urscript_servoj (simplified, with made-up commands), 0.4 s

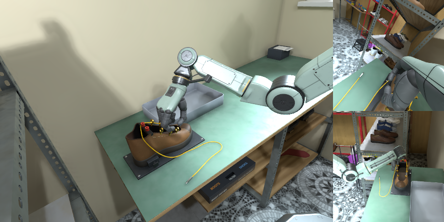R joints 2 35 77 41 -101 -61, 676 126 150, -7 9 -99, 29 96 6, 8, tips 22 37 128, 23 76 131, 8 53 89, -13 49 79. Torso joints 674. Base. Camera 352 628 622, 48 -68 -55, -85 -50 -13
servoj([0.0284, 0.6108, 1.3396, 0.7181, -1.7589, -1.0701])
rq_move(237)
set_thumb([0.022, 0.037, 0.128])
set_index([0.023, 0.076, 0.131])
set_middle([0.008, 0.053, 0.089])
set_ring([-0.013, 0.049, 0.079])
set_torso([0.674])
set_base([0.000, 0.000, 0.0000])

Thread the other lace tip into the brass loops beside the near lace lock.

servoj([-0.0183, 0.6437, 1.2431, 0.7363, -1.8391, -1.3191])
